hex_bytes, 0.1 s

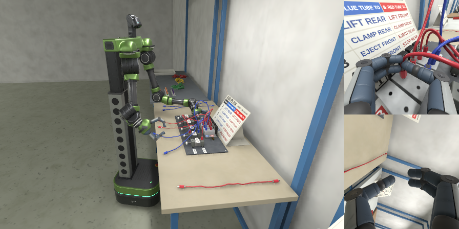R -37 523 975, 99 16 3, 14 -91 40, 24, tips 0 -21 130, 12 20 130, -12 20 131. L 300 695 1516, 72 18 -68, -70 19 -69, 0, tips 0 8 128, 12 -6 130, -12 -8 130. Base. Camera 804, 0 40 91, 100 0 0

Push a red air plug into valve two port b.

800800800800800800CED8008008008008008008008008007C980D801800800800FEC800800800800800800800800800800800800
